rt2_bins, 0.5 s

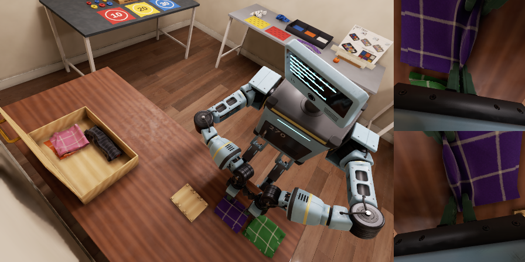R 458 -37 14, 7 8 -99, 100 0 7, 13. L 460 71 15, 7 -9 -99, -100 0 -7, 4. Base. Camera 1007 -45 1005, -57 -29 -76, -63 75 19

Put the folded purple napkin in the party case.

0 133 127 145 127 122 128 241 132 128 145 129 123 128 255 128 128 128
